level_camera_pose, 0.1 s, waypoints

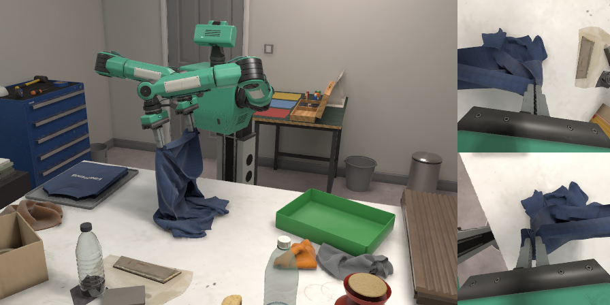R -148 540 1720, 22 97 -10, -46 1 -89, 8. L -248 542 1519, 18 98 -9, -46 0 -89, 2. Base. Camera 1687, 1 35 94, 100 -2 0
R463635680522597490454501411008 L438636630518598491454500411002 B500500500

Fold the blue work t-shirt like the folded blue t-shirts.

R466635679522597490456501410004 L442635628518598491456500410001 B500495490
